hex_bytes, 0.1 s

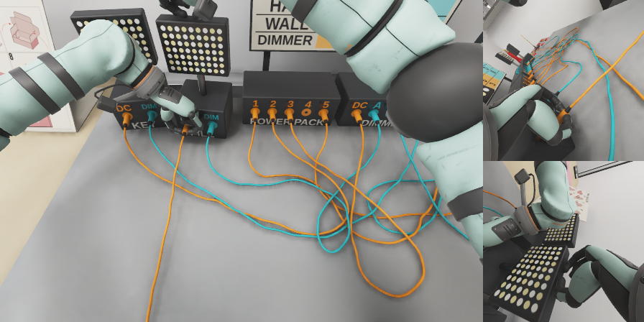R -84 166 444, 21 82 53, -93 -1 37, 3, tips 14 28 89, 15 51 89, 5 36 61. L -120 369 363, 1 100 1, -99 1 11, 0, tips 17 -29 89, 16 -47 90, 6 -37 53. Base. Head 0 34. Camera 1205, 0 79 61, 100 0 0

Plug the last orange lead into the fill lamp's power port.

800800800800800800E8D8008008008008008008008008007E87FF804800800800FFF800800800800800800800800800800800800800800
